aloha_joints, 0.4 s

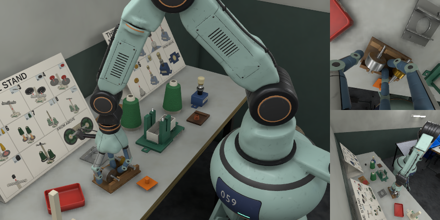R joints 49 32 121 5 24 121, 228 -323 40, -8 -2 -100, -99 -9 8, 45, tips 0 -62 146, 13 8 147, -13 8 147. Torso joints 277. Base. Camera 806 410 808, -63 -58 -52, -69 72 3
[0.859, 0.558, 2.117, 0.086, 0.416, 2.114, 0.32, 0.000, -0.062, 0.146, 0.013, 0.008, 0.147, -0.013, 0.008, 0.147, 0.277, 0.000, 0.000, 0.000]

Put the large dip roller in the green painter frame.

[0.860, 0.557, 2.117, 0.086, 0.416, 2.113, 0.10, 0.000, -0.035, 0.146, 0.003, 0.002, 0.143, -0.004, 0.003, 0.144, 0.277, 0.000, 0.000, 0.000]
